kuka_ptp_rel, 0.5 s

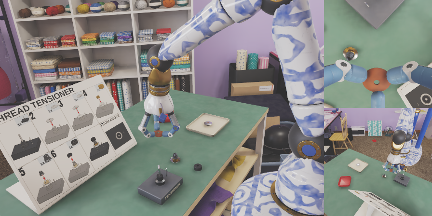R joints 14 13 13 112 -6 48 -2, 487 -29 130, 13 -3 -99, 99 5 12, 27, tips 0 -23 133, 17 10 133, -19 11 132. Torso joints 504. Base. Camera 125 623 565, 42 -81 -42, -90 -43 -7

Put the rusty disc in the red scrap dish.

PTP_REL {A1 8.79, A2 6.98, A3 -6.02, A4 -8.99, A5 1.73, A6 -7.91, A7 -6.02}
GRIP(12.6)
